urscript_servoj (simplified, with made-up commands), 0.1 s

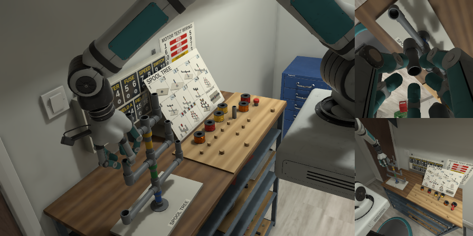R joints -38 34 92 -11 61 131, 524 309 287, 2 -20 -98, 4 -98 20, 32, tips 0 -24 146, 23 -7 146, 14 19 146, -14 20 146, -23 -7 146. Torso joints 861. Base. Camera 12 757 767, 51 -70 -50, -84 -54 -10
servoj([-0.6597, 0.5895, 1.6047, -0.1901, 1.0620, 2.2874])
rq_move(203)
set_thumb([0.000, -0.024, 0.146])
set_index([0.023, -0.007, 0.146])
set_middle([0.014, 0.019, 0.146])
set_ring([-0.014, 0.020, 0.146])
set_little([-0.023, -0.007, 0.146])
set_torso([0.861])
set_base([0.000, 0.000, 0.0000])

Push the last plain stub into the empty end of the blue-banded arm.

servoj([-0.6823, 0.5884, 1.5541, -0.1816, 1.1188, 2.2975])
rq_move(196)
set_thumb([0.000, -0.026, 0.147])
set_index([0.025, -0.008, 0.146])
set_middle([0.016, 0.021, 0.147])
set_ring([-0.015, 0.021, 0.147])
set_little([-0.025, -0.008, 0.147])
set_base([0.000, 0.000, -0.0003])
